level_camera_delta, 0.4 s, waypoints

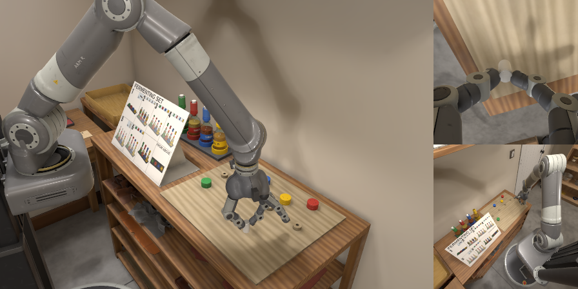R 89 678 736, 6 100 2, 95 -6 30, 11, tips 0 -19 174, 30 104 172, 0 16 176, -30 105 171. Base. Camera 796, 0 50 86, 100 -1 0

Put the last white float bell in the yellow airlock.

R487473594500511502489t500520491i500494502m500471486r500492503 B500500500
